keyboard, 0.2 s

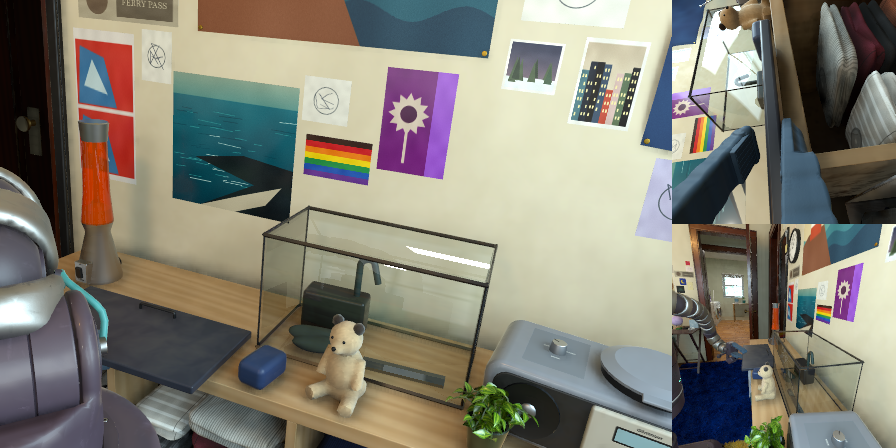R -351 557 815, 94 0 34, 0 100 -1, 27. Camera 557, 3 31 95, 99 -10 0

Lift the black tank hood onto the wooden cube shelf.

> z13
